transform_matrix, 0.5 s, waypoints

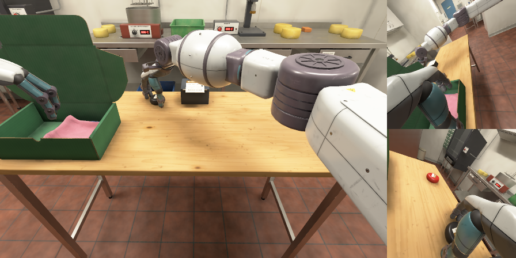R 989 169 24, 0 1 -100, 75 66 1, 82, tips 21 8 153, 30 108 155, 6 112 155. L 635 404 165, 1 0 -100, -45 89 0, 95, tips 21 0 153, 30 -115 154, 6 -115 154. Base. Head 0 37. Camera 262 0 414, 80 0 -60, 0 -100 0
right matrix: -0.657 0.754 0.005 0.989 0.754 0.657 0.008 0.169 0.003 0.009 -1.000 0.024; gripper: 0.082; thumb: 0.021 0.008 0.153; index: 0.030 0.108 0.155; middle: 0.006 0.112 0.155
left matrix: -0.895 -0.447 0.007 0.635 -0.447 0.895 0.002 0.404 -0.007 -0.002 -1.000 0.165; gripper: 0.095; thumb: 0.021 0.000 0.153; index: 0.030 -0.115 0.154; middle: 0.006 -0.115 0.154
base: 0.000 0.000 0.000
head: -0.001 0.650

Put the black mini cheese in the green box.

right matrix: -0.657 0.754 0.005 0.998 0.754 0.657 0.008 0.161 0.003 0.008 -1.000 0.024; gripper: 0.080; middle: 0.006 0.108 0.155
left gripper: 0.094; thumb: 0.021 -0.001 0.153
